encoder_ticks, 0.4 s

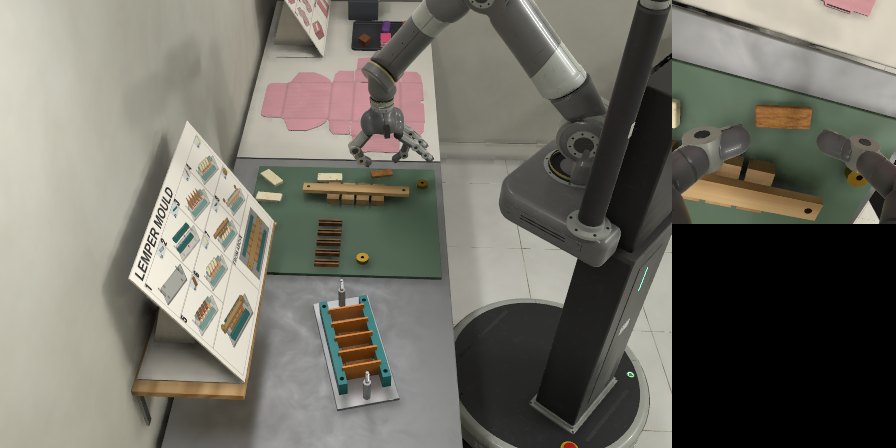R joints -24 35 -13 112 0 42 120, 546 115 58, -1 -2 -100, -59 -81 2, 55, tips 0 -40 163, 30 125 157, 0 38 166, -30 124 157. Torso joints 710. Base. Camera -472 1307 1269, 52 -52 -68, -72 -70 -2
1770,2441,1901,3317,2052,2524,3414,55,0,-40,163,30,125,157,0,38,166,-30,124,157,710,0,0,2048

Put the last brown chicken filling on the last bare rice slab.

1778,2483,1911,3316,2080,2476,3416,55,0,-40,164,30,124,157,0,38,166,-30,124,157,710,0,0,2048
